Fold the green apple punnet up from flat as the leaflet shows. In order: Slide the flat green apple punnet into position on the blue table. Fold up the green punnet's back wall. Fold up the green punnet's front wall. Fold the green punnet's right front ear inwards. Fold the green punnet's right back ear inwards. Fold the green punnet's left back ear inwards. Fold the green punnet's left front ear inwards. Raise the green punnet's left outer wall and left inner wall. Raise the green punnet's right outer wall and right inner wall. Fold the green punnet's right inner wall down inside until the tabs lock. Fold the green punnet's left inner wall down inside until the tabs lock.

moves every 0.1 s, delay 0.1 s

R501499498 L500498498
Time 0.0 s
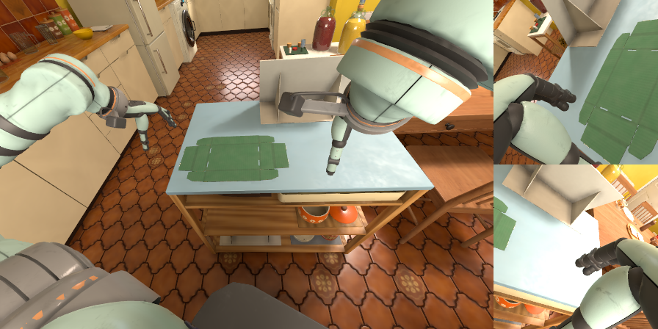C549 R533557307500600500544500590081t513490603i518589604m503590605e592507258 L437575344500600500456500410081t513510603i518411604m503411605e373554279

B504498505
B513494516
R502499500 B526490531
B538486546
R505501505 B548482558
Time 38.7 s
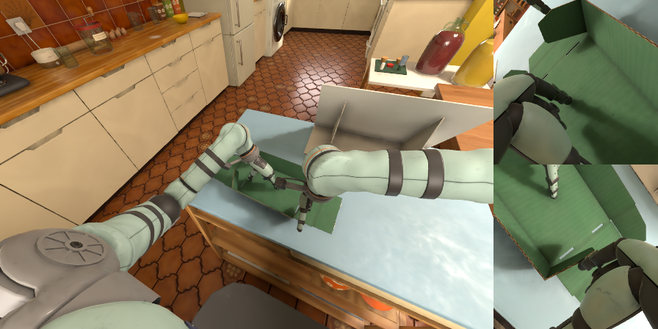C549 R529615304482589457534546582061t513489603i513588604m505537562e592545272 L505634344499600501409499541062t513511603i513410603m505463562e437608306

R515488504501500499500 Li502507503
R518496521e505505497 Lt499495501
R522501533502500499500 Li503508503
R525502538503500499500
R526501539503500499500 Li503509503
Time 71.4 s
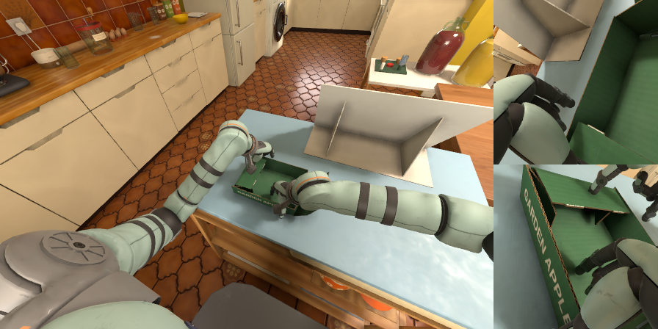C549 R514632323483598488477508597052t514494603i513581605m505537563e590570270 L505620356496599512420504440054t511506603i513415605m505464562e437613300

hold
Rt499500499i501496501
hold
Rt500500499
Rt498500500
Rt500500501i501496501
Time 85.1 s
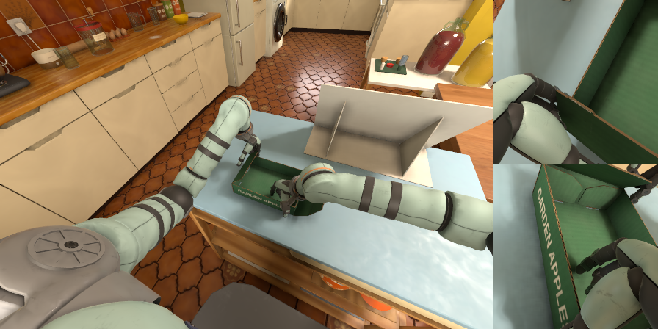C549 R515632323485597482464512593052t514495603i513582605m505537563e590569270 L493620360474592472437462432061t513511603i514411604m505463562e445604311

hold
Ri499492501
Ri499493501 Li499501500
hold
Ri499494501
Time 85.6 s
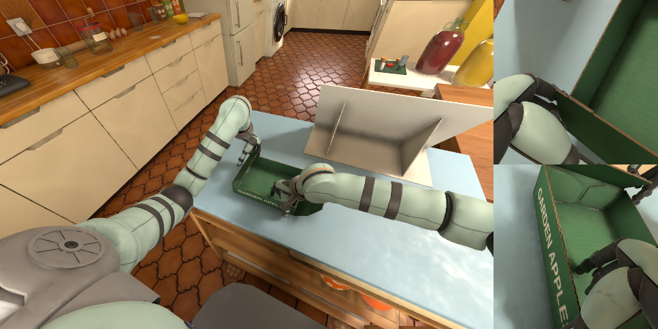C549 R515632323485597482464512593052t513495603i513582606m505537563e590569270 L493620360474592472437462432062t513511603i513410603m505463562e445605311

Rt501500500 Li500501501m500500501
hold
R501513497t502500500i499495501 Li500502501
Ri499495500 Li500503501
Rt502500500
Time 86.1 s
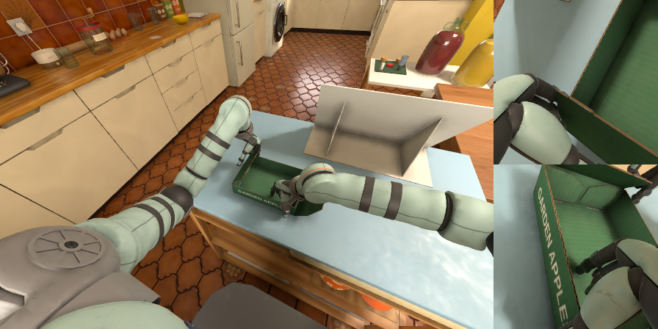C549 R515632323485597481464512593053t515495603i513582606m505537563e590569270 L493620360474592472437462432061t513511603i512410604m505463563e445605311

Ri499496500 Li501502501m500500499
Ri499495501
Rt501500500
Ri499494501
Ri499493501
Rt501500500
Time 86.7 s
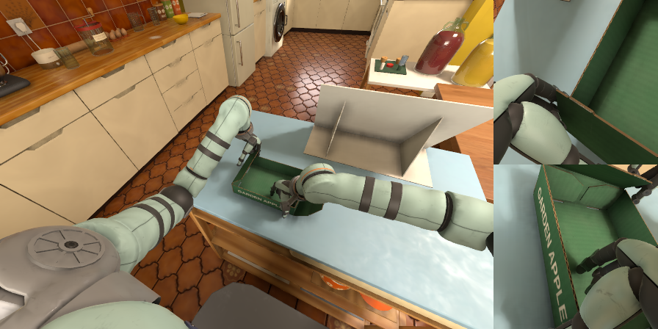C549 R515632323484597482464512593053t518494603i513582605m505537563e590569270 L493620360474592472437462432061t513511603i513411604m505463562e445604311

Ri499492501
hold
Ri499491502
Rt499500500
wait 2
R501513497494499497500i500492501 L504500497501501499500
L509500494502502498500i500502500
Ri500493501 L512501493502502498500
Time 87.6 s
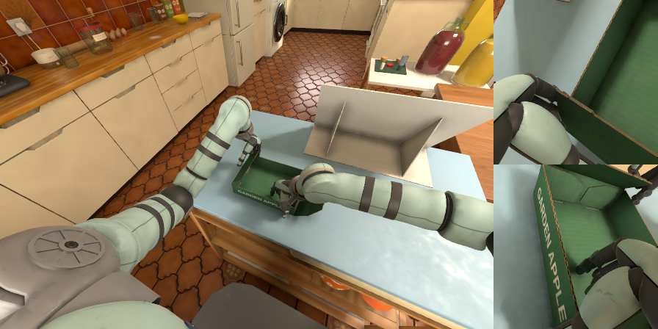C549 R515632323485597482464512592053t518494603i513582606m505537563e590569270 L494620360474593473436463432061t513511603i513411604m505463562e445605311

L513502492503503498500
L514503491505503495500i500501501m500500501
L513504492507503492500
L510506493511503490500
R501513497 L506507495514503490500
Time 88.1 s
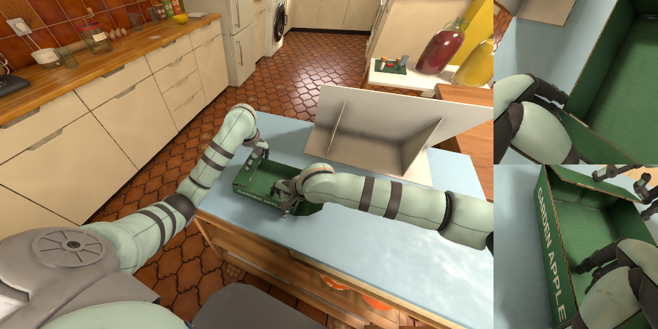C549 R515632323485597482463512592053t518494603i513582606m505537563e590569270 L501622355483597485430477433062t512511603i512410604m505463563e445611304

L503504497509502494500i501502501
L501502499503501498500t502498501i502502501m500500499
hold
Rt499500500 Li502502501
hold
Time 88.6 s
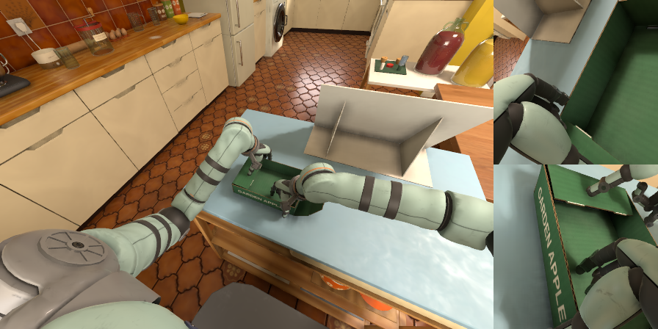C549 R515632323485597482463512592053t518494603i513582606m505537563e590569270 L503623355490599497427490432062t512512603i512411604m505463562e442614300

L499502500502500499500t502497501
L499505501507500495500
Ri499492501 L498507502512499492500i502502500
L495508502514498492500
R501514497 L493508503514497493500
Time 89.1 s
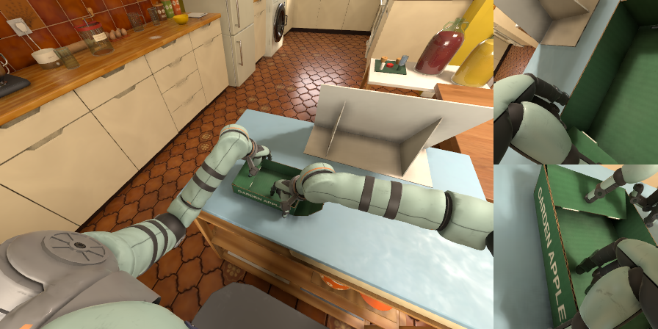C549 R515632323485597482463512592053t518494603i513582606m505537563e590569270 L503624355497600507427502431060t514510603i514412604m505463562e439616296

L491507505515495493500
Rt499500500 L489508508514492496500i499500500
R502515497 L487508511510488502500t499499500
R503515496 L486506511506487505500t498500500i499498500
R504515496 L485503510503491503500t494500500i499498500
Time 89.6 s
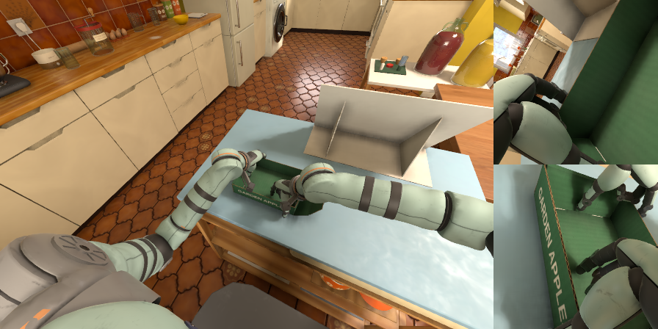C549 R515632324485597482463512592053t517494603i513583605m505537563e591569270 L498628360499595532439525425058t520509604i514413604m505463562e434622285

Ri499490502 L483501508501493501500t490501499
L483497504500489501500t489502499
L485495502501485501500t485504498
R501514498493500497500t499500500 L488496503501483501500t483506498
L491498503500485501500t481506497e514501497
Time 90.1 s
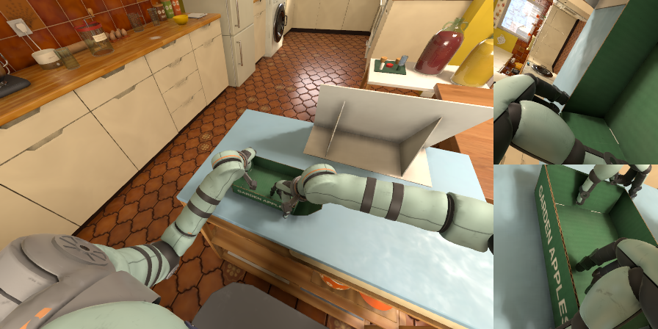C549 R516632323485597482463511592054t517494603i515585605m505537563e591569270 L491626361492594532455525414057t526506604i513411604m505463562e437623281

Rt498500500i497489502 Lt480505497
Lt480503497
Ri496489501 Lt477500498
L496501503t479499499
Lt478497499
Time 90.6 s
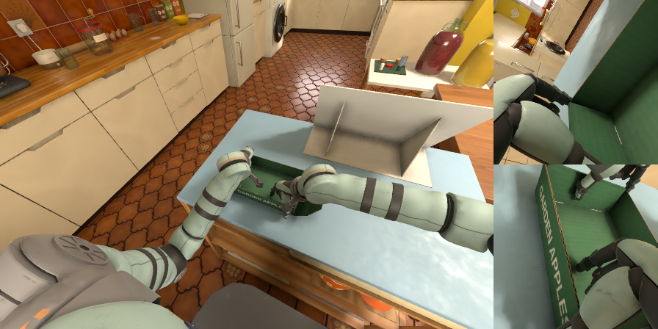C549 R516632323484597482463511592054t516494603i514585605m505537563e590570270 L490626361488594531468526409060t520510602i513411604m505463562e441624280

Lt479495498
Lt478494498
Ri496488502 L496501502t478493498
L501502501500509502500t479493498
Rt498498501 L508503500500517502500t481493498
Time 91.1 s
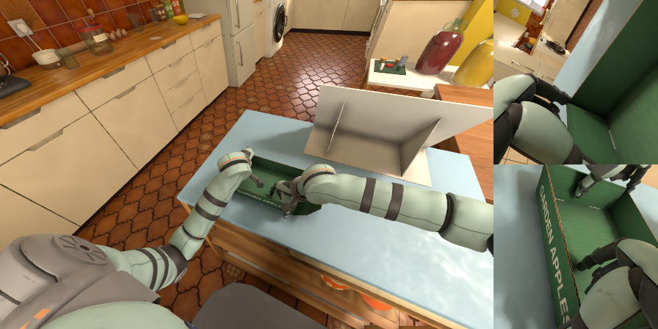C549 R515632323484597482462511592055t515494603i514587604m505537563e590570270 L490626361488594531468526409059t514508603i513411604m505463562e442624280

Rt498497501 L509506501499520501500
Rt498497500 L506508504499520501500t487493498
Rt499498499 L497506507500513501500t490493499
Rt499498499 L487502508500504500500t491494499i500502501
L483498506500494500500t491495499
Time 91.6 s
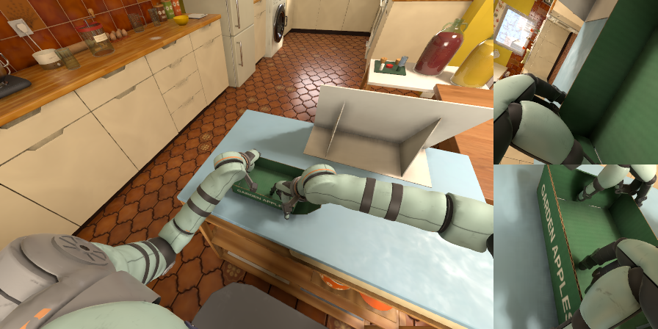C549 R516633323485597481462512592060t513490603i513590603m505537563e590570270 L494628362495594533444525421058t510507603i513410603m505463562e432622284

Rt500499500i496483503 L485494503500487501500t492499499i500502501
L488494502500484501500t492500498
L491497502500484501500t495502498
Ri495481504 L494498502500490501500
Ri495481504 Lt497504498
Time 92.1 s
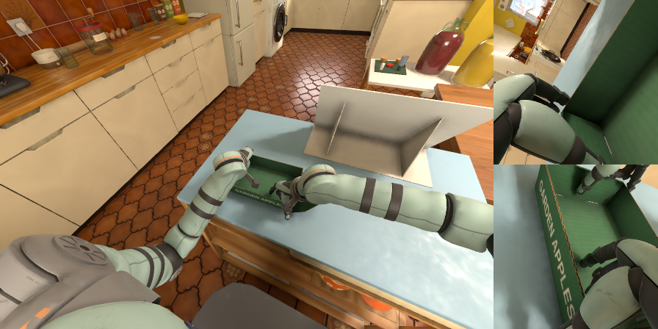C549 R516633323485597481462512592063t513489603i514592602m505537563e591570269 L489626362489594531465525410053t514503604i513411604m505463562e440624280

Li500499500
Lt497503499
Lt495501499
Lt496501499
Lt495501499
L501501501499504501500
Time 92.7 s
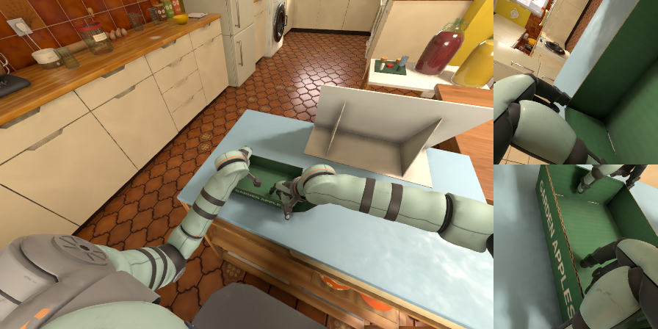C549 R516633323485597481462512592063t513489603i513592602m505537563e591570269 L489626362487594531467525409055t515505603i513412604m505463562e441624280

L503502501499509501500t496501499e485497507
L505505502500514500500t495500500
L507508504500519500500t496499500
L502507505499515500500t499499500
L492503506
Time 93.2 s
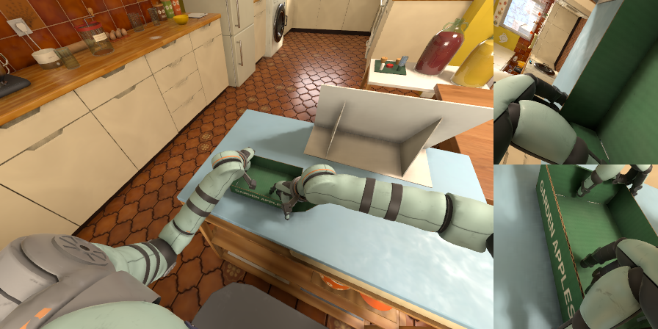C549 R516633323485597481462512592063t513489603i513593602m505537563e591570269 L492628363493594533450525417057t515507603i513411604m505463562e434622284

L487498504500496500500t494498500
L485494501500488501500
L487494501500484501500m500500501
L490496502500482501500t490500499
L493497502500486501500
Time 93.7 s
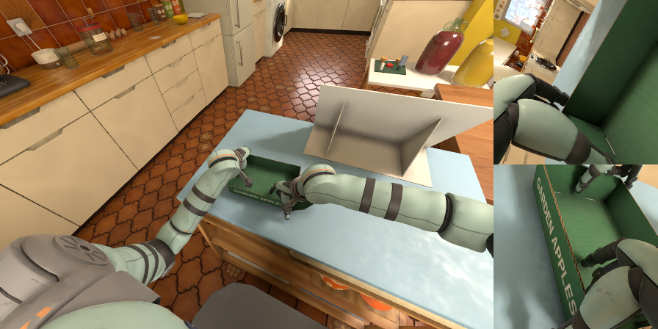C549 R516633323485597481462512592064t513489603i512594602m505537563e591570269 L487627363490594532459525412056t521506603i513412604m505463562e435622282

Ri498480505
hold
L498500501
hold
Ri499480505
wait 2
Ri499480505
hold
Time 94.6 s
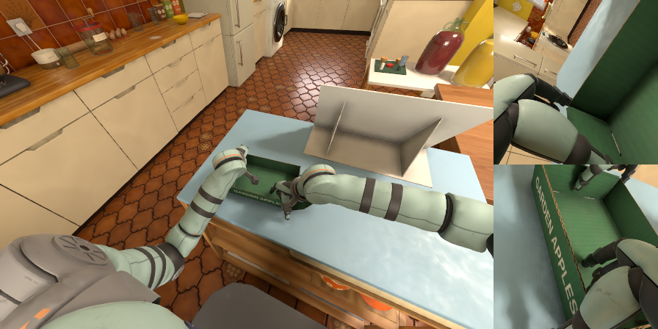C549 R516633323485597481463512592064t513489603i512594602m505537563e590570269 L485626363485594530471525408057t520507603i513412604m505463562e440623281

Ri499480505
hold
Ri499480505
hold
hold
Ri499480505
hold
hold
hold
Ri499480505
hold
hold
hold
Ri500480505
hold
hold
Ri499480505
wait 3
L498504500500502500500
L498508500500504500500
L497510500
L497510501
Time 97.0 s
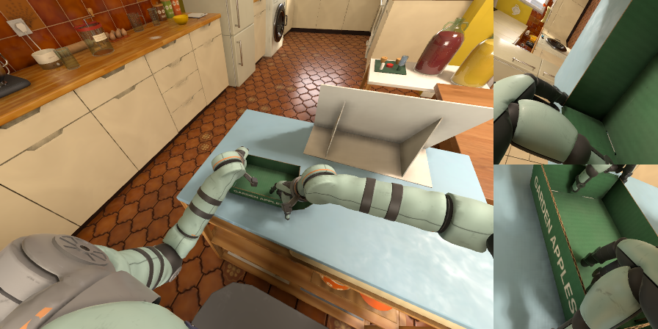C549 R516633323485597481463512592064t513489603i513594602m505537563e590570269 L486628363487594531469526409057t520507603i513411604m505463562e438623280

L497512501500502504500
L497513501501503506500
L496513501501503505500m500502503
Lm500503504
Li501502501
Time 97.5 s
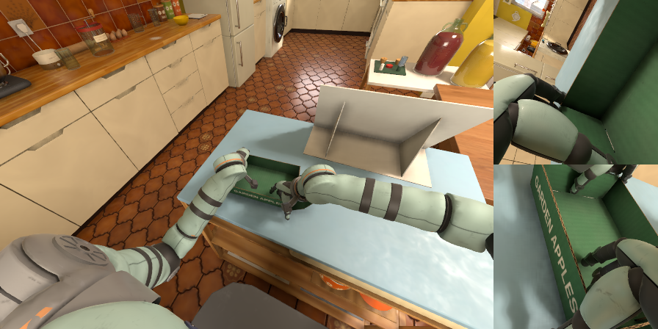C549 R516633324485597481463512592064t513489603i513595601m505537563e590570270 L486628364483593533465526410059t522507603i512410603m505461559e437623281

Lm500503505
Lm500504505
L499509500498502499500
L506501499496506494500m500504506
R500507497 L512491497497509491500i502502501
R499494494 L512482495505508493500e490498501
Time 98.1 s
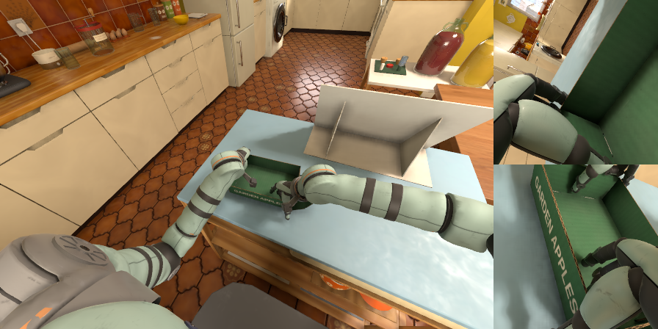C549 R516633323485597481463512592064t513489603i512594601m505537563e591570269 L488627363491595530463525411056t515506603i513411604m505465563e437623281

R501479492495501498500 L510478493511508496500t498502501i500501500m500499499e483497499
R509463493500505499500 L508484489506515497500t500504501i499499500m500498498
R519456496505510499500i500507499 L506491487500522498500m500498498
R529465501509515499500i501513497 L505496488497525498500t499502500
R537474505511518499500i501512497 L505500490494526499500t501501500
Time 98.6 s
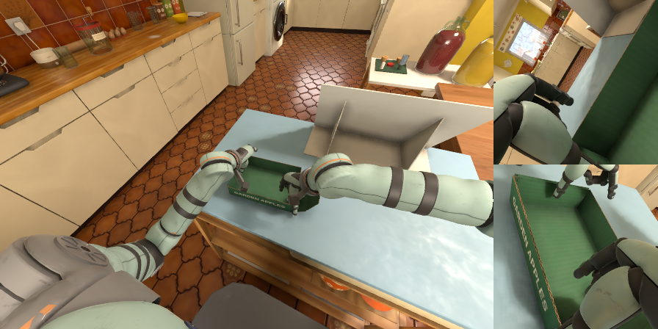C549 R524616321485598489477507597058t513489603i512582606m505537563e599559265 L494620357509593537438534429060t512510603i513411604m505464563e423619283

R540479506512519498500i501507498 L505502491493526500500
R541483507512519497500 L505503491492525502500
R541487510512519497500 L504505491491523505500
R537494514511516496500e509502490 L503507491490522508500
R527507520507510497500 L502508491490522510500
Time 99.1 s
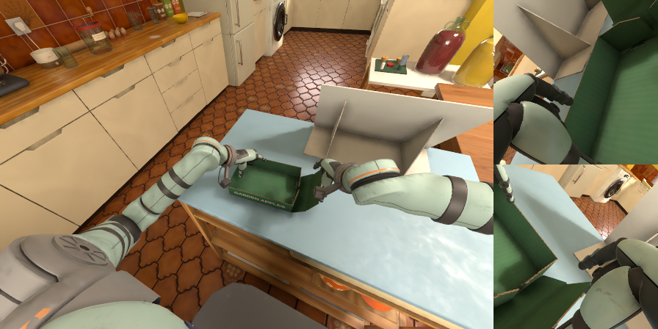C549 R546608328490598516511485598062t513489603i513589604m505537563e609557256 L496623351514598516411520460060t513510603i513411604m505464563e412607296

R518516523503505498500 L501510491490522511500
R511517520 L500510490491521512500
R506513514 L500508491493519511500
R503506506 L500503494496511507500
hold
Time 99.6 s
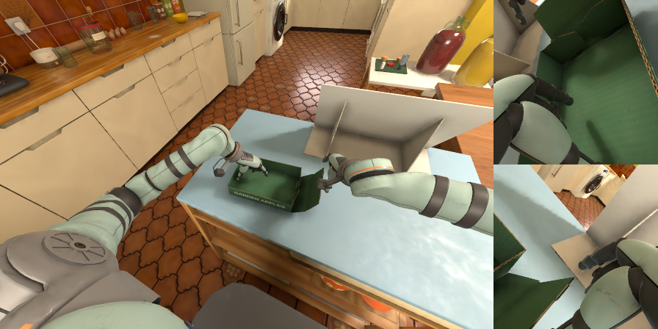C549 R552615337493598519515482597061t513489603i513589604m505537563e607561257 L496628346498600500400498491060t513510603i513411604m505464563e414598307

R499499498
L500499499
hold
hold
L501499498
L502499497
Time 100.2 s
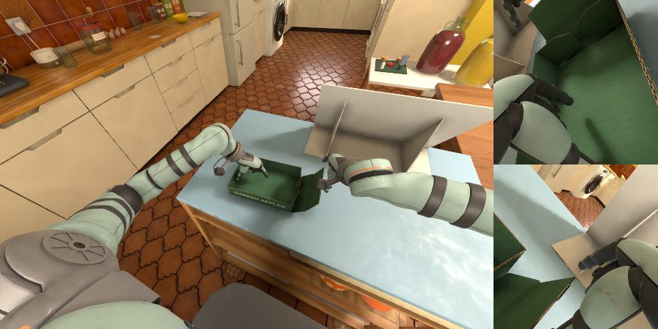C549 R552615337493598519515482597061t513489603i513589604m505537563e607562257 L496628346498600500400498491060t513510603i513411604m505464563e414598307

hold
hold
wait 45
L500499498
L499506497
R499498499 L498514496e502511491
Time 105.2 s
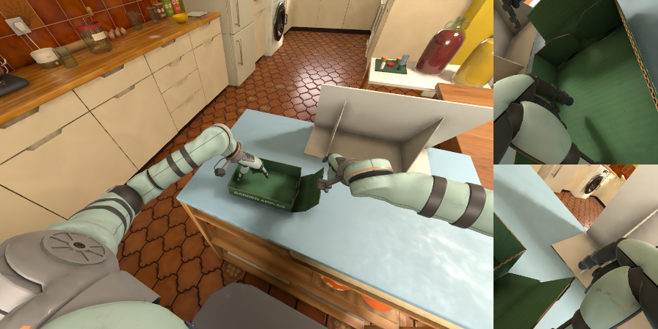C549 R552616337493598519515482597061t513489603i513589604m505537563e607562257 L496628346498600500400498491060t513510603i513411604m505464563e414598307

R494497500501500499500 L497515497500500499500
R487495501 L497512499
R480491504501501499500 L498508499
R475490508e482496518 L499509499
R473490511500500500500 L499510500
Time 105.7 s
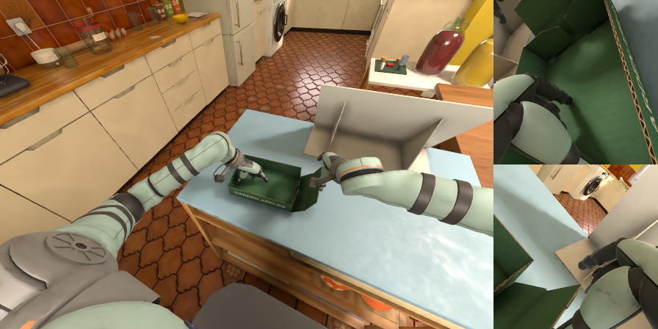C549 R545613339494598520516481597061t513489603i513589604m505537563e601561264 L495634346500600501400500491061t512511603i512410603m505464563e414602304

R471492512 Li501502501
R470496513
R470500512 Li501503501
R473504510502501497500t500501500
R478509508503501494500
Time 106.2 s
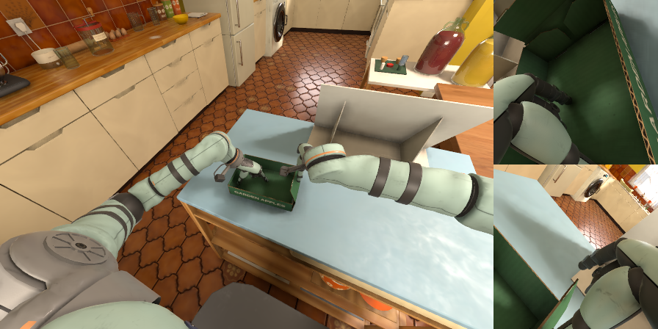C549 R531611345494598520516481597062t513489603i513589604m505537563e590562271 L496634346500600501400500491062t512511603i513410603m505464563e414602305

R485514505502501493500e477506509
R490517503500501494500t502501501e481505506 Li501504501
R495511502500501496500t503501501
Lt501498501
Li500505502
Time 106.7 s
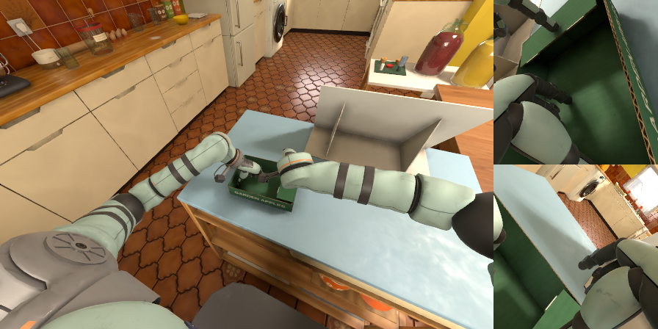C549 R523618348505597522515478596062t512489603i513589604m505537563e580565276 L496634347500600501400500491062t513511603i513409603m505464563e415602305

Rt502502500
Li500506502
R500503500500500499500 Li501507502
R501510500500501497500t502501500 Li501508502
R502515500499502494500 Li501510503
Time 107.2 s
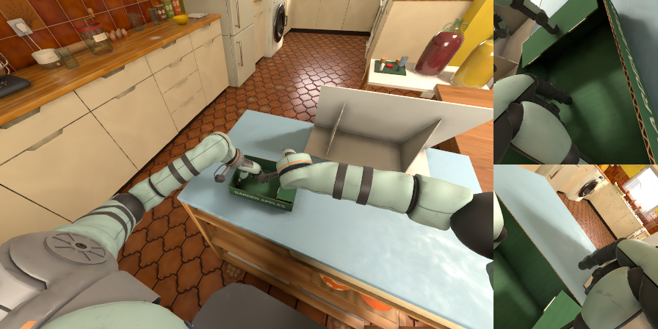C549 R524619348506597522515477596061t514490603i513589604m505537563e579567276 L496634347500600501400500491062t513511603i513410603m505464563e415602305

R502516499499502492500t501501500 Lt501497501i501511503
R504515498499502492500 Li501513503
R506513498499502493500t499501500 Li501514503
R509510499500502493500t498502500 Li501516504
R513507501501502494500t498503501 Lt501496501
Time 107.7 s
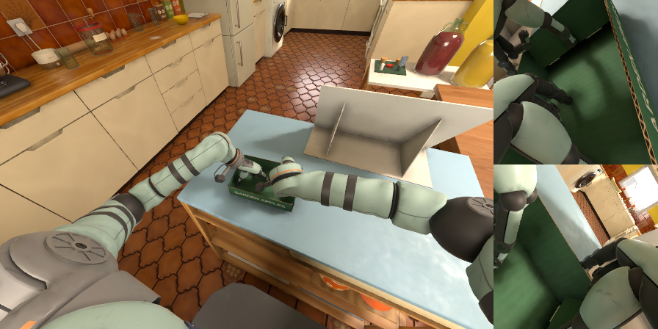C549 R526628347520596519516477596060t515491603i513589604m505537563e574570276 L496634346500600501400500491062t513512603i513410603m505464563e415602304

R516503502502503496500t498504501
R517500499t496503500e509497499 Lt501495502
R514497495500504499500
R511493492500511499500t491503500
R509491492500516499500t489502500 Lt501495502
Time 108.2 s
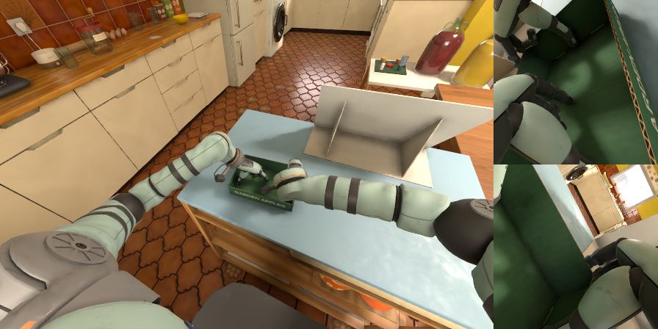C549 R533628345527595519522475594056t520494603i513589604m505537563e576570275 L496634346500600500400500491060t513511603i514411604m505464563e415602305

R508494494500518500500t489501500
R506497496500515500500t488500499 Li500515503
R504498498499508499500t487500499 Li499515503
Rt486500499
Rt485500499 Lt501498501
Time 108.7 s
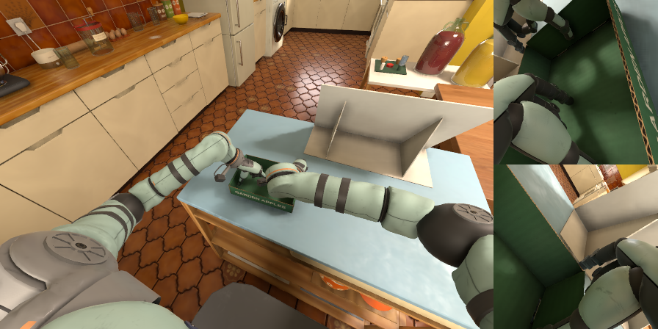C549 R536626343531594512545475586054t519496604i513589604m505537563e572573276 L496634346500600500400500491059t513510604i514412604m505464563e415602304

R502498499500499500500t484500499
hold
Rt483500498
Rt482500498
hold
Rt481500497 Lt501499500i499515503
hold
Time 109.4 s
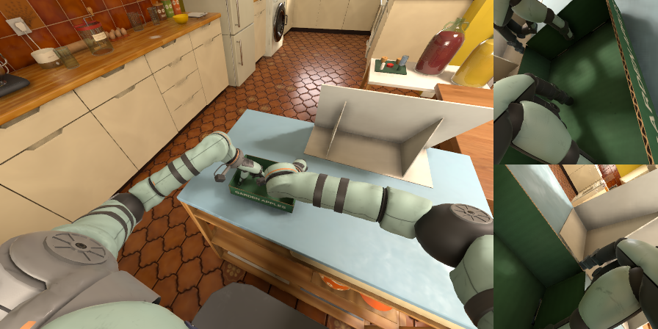C549 R535626343530594512545475586054t517497604i513589604m505537563e572574276 L496634346500600500400500492059t513510603i513411604m505464563e415602304

Rt480501497
Rt480501497
Rt480501497
Rt479501497 Lt501500500i498515503
Rt478501497
hold
Rt477501496 Lt500501500
R504499499 Lt501501499
R504502500499496499500t480500496
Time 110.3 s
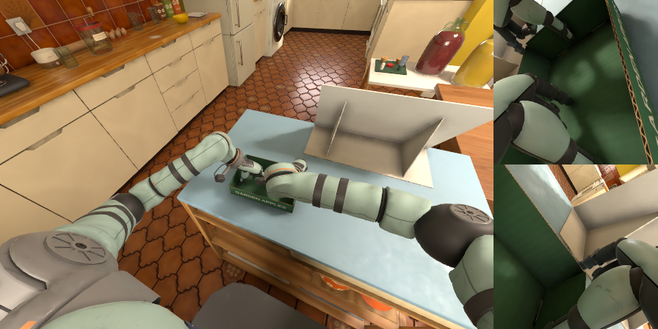C549 R535626343530595512546474585053t516497605i513589604m505537563e572574276 L496634346501600500400501492059t513509603i513412604m505464563e415602304

R504506501499495499500t481500496 Lt501502498
R505509501t483500497 Lt501504498
R505511500499497499500 Lt501506497
R505512499498497497500t487502498m500500502 Lt501506498
R505513498497496496500t486503498m500499504 Li500515503
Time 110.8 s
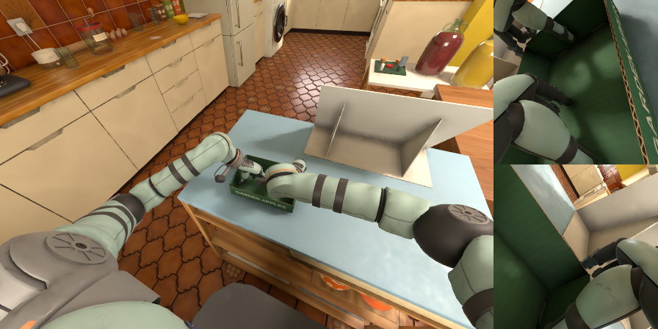C549 R535628345530594513543474586057t515493604i513589604m505537559e572574276 L497634346501600501400501492059t512509602i512411604m505464563e415602305

Rt488502498 Lt502506498
R505510498m500498506
Rt488502499
Rt489502499m500498507 Li500514503
R505510499500498499500t491502499 Lt502505498
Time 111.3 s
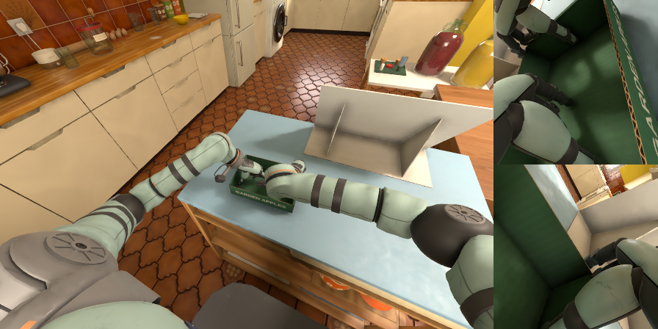C549 R535629344533594511541475588058t517493603i513589604m505538558e571574277 L497634346501600501400501492059t512510602i512412604m505464563e415602305

R503507500501497501500t492501499m499498508
R498498503503494507500t493501499e512493499
R494487506504492510500m499499508 Lt503505498i501514503
R494474505m500500506
R495463502501498502500t499500500m501501499
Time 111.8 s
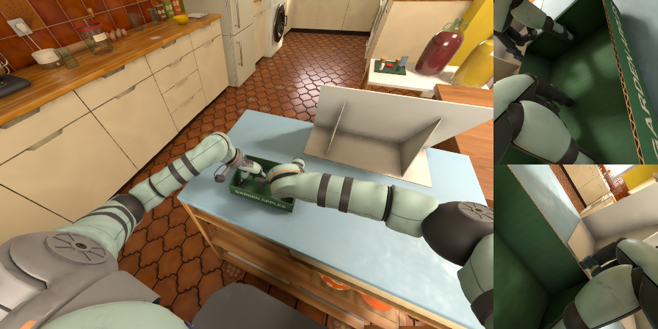C549 R533626346524596517537475589056t513494603i513589604m505535565e574572276 L496634346502600501400502492060t513511602i513413604m505464563e414602304

R496455499500498501500t502497501m501501497e509477503
R498455493499496503500t503496501e515475501 L498507499
R501463482498491505500t502497500m500500498 L501500498
R504472473497488507500t499498500 L503489497
R506476469496487508500t499499500m500500499 L504475497t499501500
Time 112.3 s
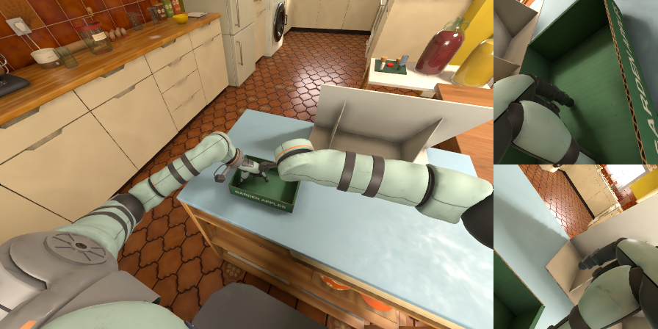C549 R532603340515597518528478593060t514490603i513589604m505536563e587559273 L497633345501600500400501491060t515514601i513418605m505464563e415601305

R506479469496487507500 L503463497t498498502i500497500
R505483473497489506500 L503455496t498497502i500488498
R503488481497493505500 L498453495500498499500i500488498e495479514
R501495491498497502500 L485460492500493496500t500498501i500492498e482485500
R500499497 L474468488501489494500t500499500e469489487
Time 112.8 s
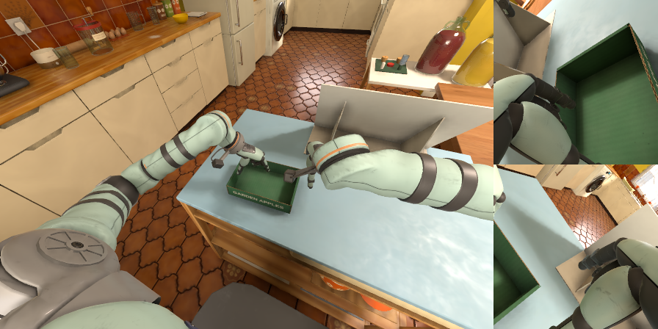C549 R534595327501599515512485598061t512489603i513589604m505536563e598556266 L496612343500600501401500488060t513511603i513414605m505464563e409590310

L467475486501487493500e463492477
L468480485501488493500e465495472
L473485487501490494500
L482490491501493496500
L492495496501496498500
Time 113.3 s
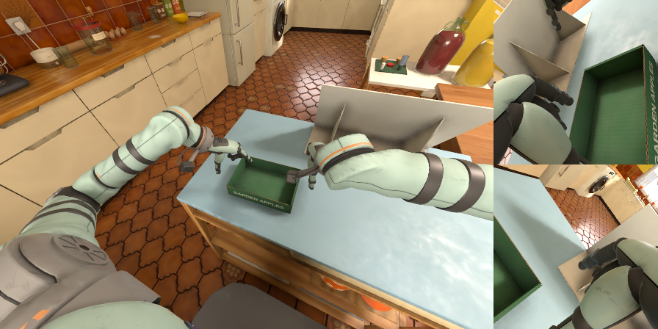C549 R534595327502599514512486598061t512489603i513589604m505536563e599556266 L481601337512599505406513468060t513510603i513411604m505464563e393587298

hold
hold
hold
hold
hold
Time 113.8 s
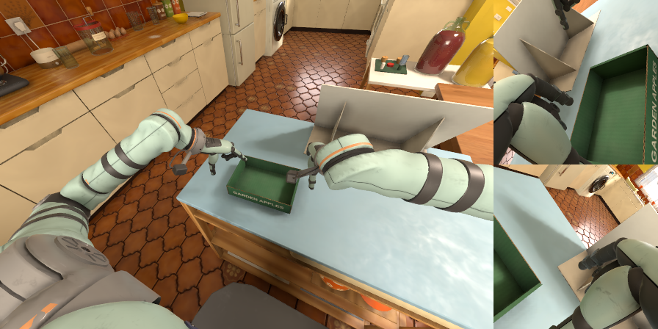C549 R534595327502599514512486598061t512489603i513589604m505536563e599556266 L480600337513599505407514466060t513510603i513411604m505464563e392587297

L500498498
R501499498 L499498498
hold
hold
hold
